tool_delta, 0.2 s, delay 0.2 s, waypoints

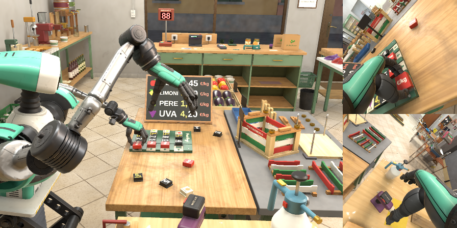R 6 313 895, 0 100 0, 100 0 -2, 96, tips 15 -12 123, 21 106 124, 4 106 125, -13 107 122, -28 104 102. L -159 728 1542, 11 99 8, -99 11 2, 39, tips 15 -18 124, 23 -71 125, 6 -72 125, -10 -42 56, -22 -42 51. Base. Camera 775, 1 35 94, 100 -2 0

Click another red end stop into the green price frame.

R500500500500500500500 L472500503500500500485t501482497i499509498m500508497r500500500l500500500 B500500501
